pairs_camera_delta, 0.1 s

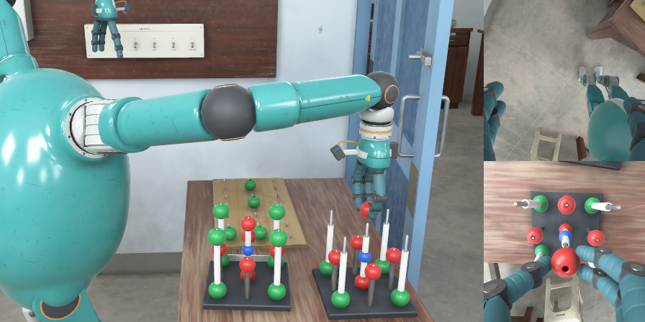R 251 91 1129, -1 94 33, -15 -33 93, 24, tips 0 -21 145, 12 20 146, -12 20 146. L -398 -332 1705, 0 94 34, 61 27 -74, 126, tips 0 75 145, 12 -74 147, -12 -74 147. Base. Camera 657, 1 -94 -34

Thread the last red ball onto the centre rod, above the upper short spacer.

R: position x=+1 y=+13 z=+5 grip=-15 thumb thumb_x=+0 thumb_y=+8 thumb_z=-2 index index_x=+0 index_y=-5 index_z=-1 middle middle_x=+0 middle_y=-5 middle_z=-1 | L: position x=+0 y=+0 z=+0 | base forward=+0 left=+0 turn_left=+0.0
